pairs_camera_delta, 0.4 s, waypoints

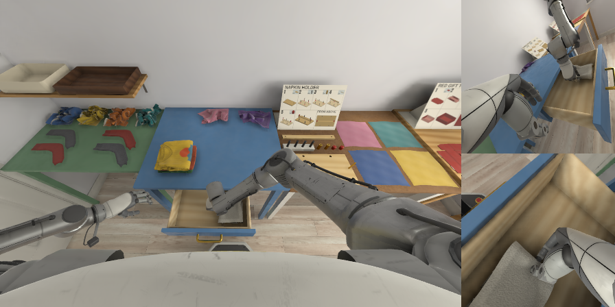R -53 320 878, 53 50 69, -85 31 43, 0, tips 17 41 133, 17 63 134, 7 49 68, -11 46 60. L -390 239 684, 18 42 89, -69 70 -19, 50, tips 13 -18 134, 25 -84 135, 7 -84 135, -12 -84 132. Base. Head 0 54. Camera 1577, 0 -59 -81

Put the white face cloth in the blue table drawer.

R: position x=-3 y=+0 z=+0 grip=+9 thumb thumb_x=-1 thumb_y=-11 thumb_z=+1 index index_x=-1 index_y=+7 index_z=+2 middle middle_x=-1 middle_y=-1 middle_z=+9 ring ring_x=+1 ring_y=-3 ring_z=+11 | L: position x=+0 y=+0 z=+0 grip=+1 thumb thumb_x=+0 thumb_y=+0 thumb_z=+0 index index_x=+0 index_y=+0 index_z=+0 middle middle_x=+0 middle_y=+0 middle_z=+0 ring ring_x=+0 ring_y=+0 ring_z=+0 | base forward=+0 left=+0 turn_left=+0.0
